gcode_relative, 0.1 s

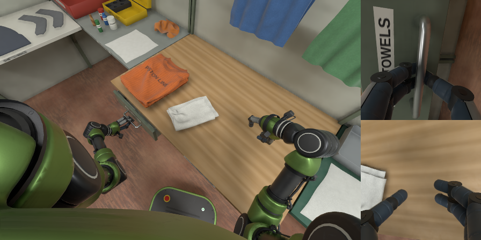R 450 -204 981, 35 7 -93, -51 -82 -26, 39, tips 0 -28 145, 12 27 146, -12 28 147. L 500 447 681, 82 -51 -25, -22 13 -97, 0, tips 0 3 143, 12 -2 145, -12 -2 145. Base. Head 15 60. Camera 98 19 1557, 48 13 -87, 26 -97 0

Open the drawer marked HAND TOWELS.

T1 G91 G1 X0.0 Y0.0 Z0.0 A0.0 B0.0 C0.0 S39.0
T2 G91 G1 X-1.6 Y1.0 Z0.0
